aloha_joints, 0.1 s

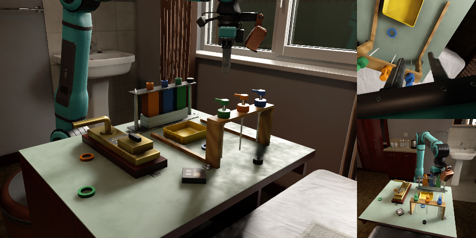R joints -21 7 87 0 86 -14, 682 237 227, -1 0 -100, -56 83 1, 45. Camera 1263 -512 386, -68 65 -33, 69 73 1
[-0.363, 0.113, 1.524, 0.004, 1.505, -0.237, 0.41]

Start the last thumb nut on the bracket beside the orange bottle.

[-0.317, 0.184, 1.434, 0.002, 1.527, -0.483, 0.43]
